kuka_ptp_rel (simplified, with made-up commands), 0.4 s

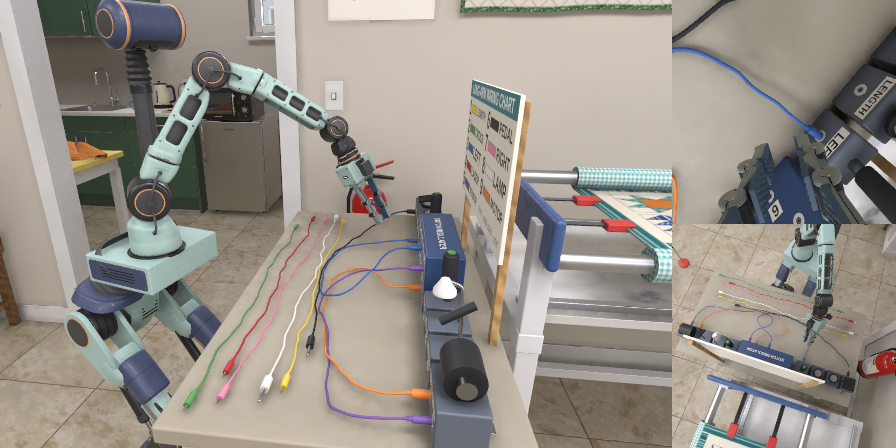R joints -47 26 -10 96 -14 31 70, 553 351 116, 48 12 -87, 29 91 29, 25. Torso joints 234. Base. Camera 918 -838 548, -37 86 -35, 92 39 0

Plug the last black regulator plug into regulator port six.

PTP_REL {A1 1.18, A2 -4.93, A3 -6.64, A4 6.84, A5 -2.64, A6 3.03, A7 5.08}
